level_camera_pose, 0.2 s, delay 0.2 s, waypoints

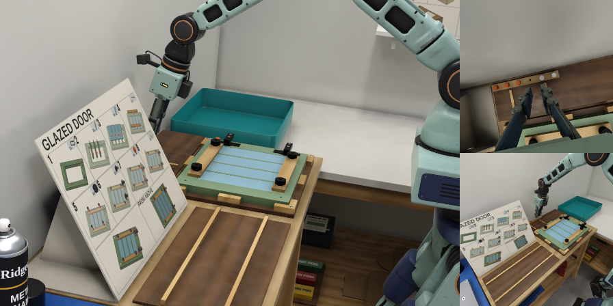R -135 611 1674, -26 96 5, 19 0 98, 22. Base. Camera 1534, 3 35 93, 100 -9 0
R466653668474596505519500598022 B500500500

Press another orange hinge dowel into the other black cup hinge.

R455657658473596506522500598022
